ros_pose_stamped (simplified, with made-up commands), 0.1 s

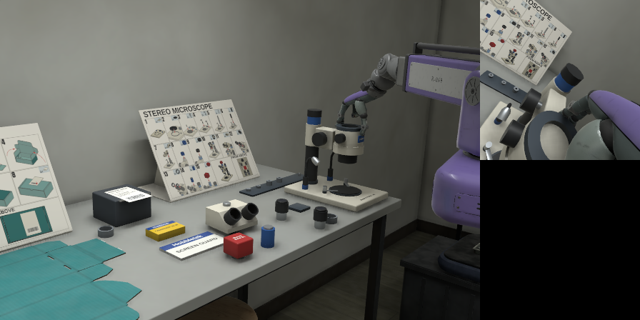R 525 -407 230, 6 -2 -100, 92 -38 6, 80, tips 15 0 122, 23 97 121, 6 94 123, -8 29 64, -18 31 56. Base. Camera -48 1162 530, 51 -82 -24, -85 -53 3
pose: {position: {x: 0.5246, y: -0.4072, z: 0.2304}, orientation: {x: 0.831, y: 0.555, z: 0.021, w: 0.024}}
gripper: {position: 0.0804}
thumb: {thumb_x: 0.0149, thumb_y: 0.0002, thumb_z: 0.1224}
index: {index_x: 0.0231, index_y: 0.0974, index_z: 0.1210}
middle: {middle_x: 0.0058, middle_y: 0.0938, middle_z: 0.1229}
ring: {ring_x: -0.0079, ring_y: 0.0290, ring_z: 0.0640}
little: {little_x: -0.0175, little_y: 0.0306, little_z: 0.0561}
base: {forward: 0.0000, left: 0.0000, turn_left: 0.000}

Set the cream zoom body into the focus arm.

pose: {position: {x: 0.5252, y: -0.4062, z: 0.2295}, orientation: {x: 0.833, y: 0.553, z: 0.019, w: 0.019}}
gripper: {position: 0.0822}
thumb: {thumb_x: 0.0155, thumb_y: -0.0002, thumb_z: 0.1225}
index: {index_x: 0.0231, index_y: 0.0989, index_z: 0.1209}
middle: {middle_x: 0.0057, middle_y: 0.0956, middle_z: 0.1228}
ring: {ring_x: -0.0074, ring_y: 0.0290, ring_z: 0.0640}
little: {little_x: -0.0172, little_y: 0.0306, little_z: 0.0560}
base: {forward: 0.0000, left: -0.0001, turn_left: 0.000}
